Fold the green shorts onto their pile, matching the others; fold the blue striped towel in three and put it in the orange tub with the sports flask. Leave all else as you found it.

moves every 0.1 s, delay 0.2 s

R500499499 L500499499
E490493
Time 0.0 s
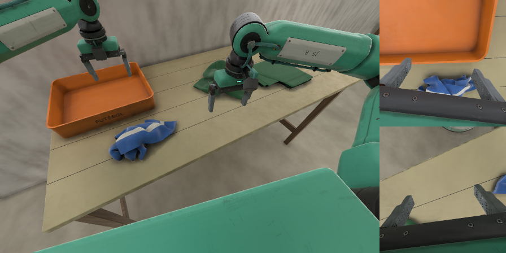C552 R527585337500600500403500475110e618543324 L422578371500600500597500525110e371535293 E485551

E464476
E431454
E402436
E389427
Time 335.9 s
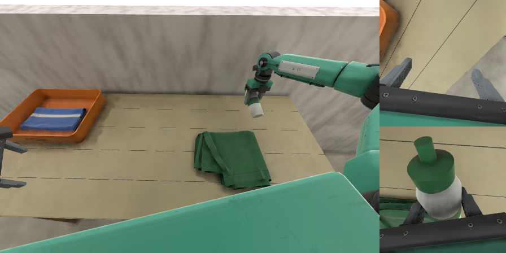C552 R575631391494599488597509521057e623555318 L360612294498598517543516411109e335553194 E488552

R459486507512496505500
R457487508512496505500
R455488508513496505500
R456489507513496505500
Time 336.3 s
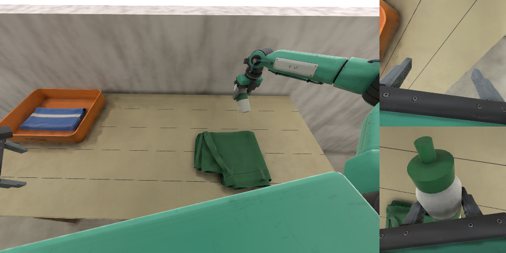C552 R556624395485599507595512530057e622552320 L360612294498598517543516411109e336553194 E488552

R457490507512496506500
R458490507512496506500
R460492507512497505500e486499511
R461493506511497504500e484497512
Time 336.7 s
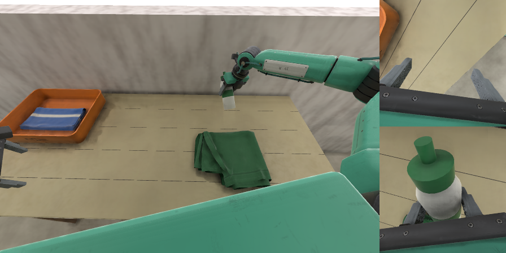C552 R540621398478595522592513536057e619552322 L360612294498598517543516411109e336553194 E488552

R463493505509497504500
R464494505508497504500
R464494505508497504500
R464495505508498503500
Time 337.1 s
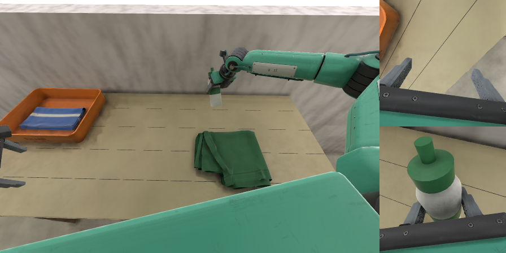C552 R523617401472589535590512542057e613551327 L360611294498598517543516411109e336553194 E488552

R463494505509498503500
R463494505509497504500
R463494505508497504500
R464494505508497504500e477502512
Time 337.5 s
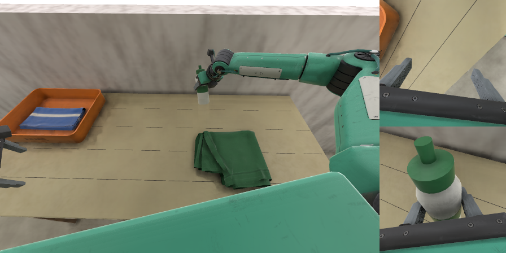C552 R505615404466582545587510548057e603553333 L360611294498598517543516411109e336553194 E488552

R463494505509497504500
R463495505509498504500
R462496504508498503500
R463495504508497503500
